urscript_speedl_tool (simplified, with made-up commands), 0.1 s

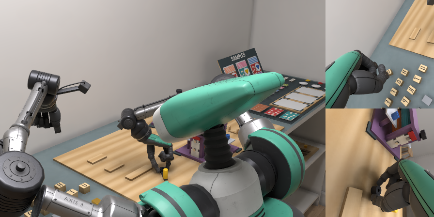R 16 721 1268, 18 94 -29, 85 0 53, 10, tips 15 30 125, 16 67 125, 6 44 74, -10 40 67, -21 39 59. L -304 513 1065, 0 100 -1, 34 -1 -94, 0, tips 35 -65 103, 21 -42 64, 6 -40 64, -10 -37 58, -22 -37 54. Base. Camera 1566, 1 37 93, 100 -2 0

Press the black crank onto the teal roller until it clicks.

right: speedl(in_tool([0.000, 0.000, 0.000, 0.00, 0.00, 0.00]), a=5)
right: rq_move(243)
right: set_thumb([0.001, 0.026, 0.000])
right: set_index([0.001, -0.020, 0.001])
right: set_middle([0.000, 0.000, 0.000])
right: set_ring([0.000, 0.000, 0.000])
right: set_little([0.000, 0.000, 0.000])
left: speedl(in_tool([0.000, 0.000, 0.000, 0.00, 0.00, 0.00]), a=5)
left: rq_move(255)
left: set_thumb([0.000, 0.000, 0.000])
left: set_index([0.000, 0.000, 0.000])
left: set_middle([0.000, 0.000, 0.000])
left: set_ring([0.000, 0.000, 0.000])
left: set_little([0.000, 0.000, 0.000])
set_base([0.000, 0.000, 0.00])
